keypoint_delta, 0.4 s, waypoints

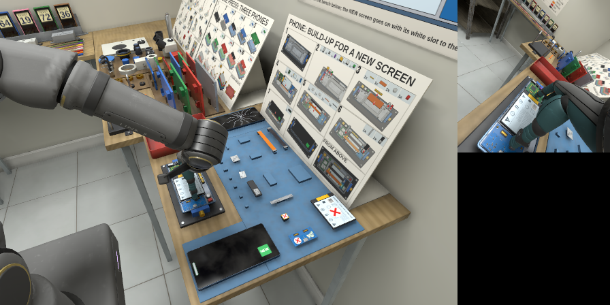R -117 474 436, -7 100 -3, -39 0 92, 59, tips 13 -9 103, 12 87 104, 5 36 61. Base. Camera 508, -3 66 75, 100 5 0

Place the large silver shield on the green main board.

R498496500505501506508501498t500500500i500500500m500500501
